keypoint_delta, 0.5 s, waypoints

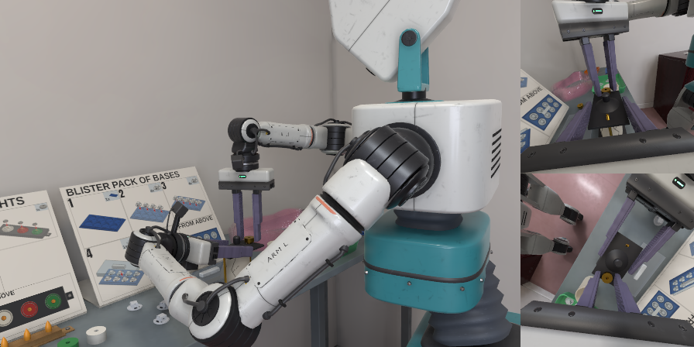R -41 312 1061, 0 100 0, -95 0 32, 33. L -73 332 1025, 65 26 72, 74 0 -67, 72. Base. Camera 439, -1 15 99, 100 4 0

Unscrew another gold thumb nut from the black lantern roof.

R500500500474500509526500492 L500500500492500506507500493 B500500500
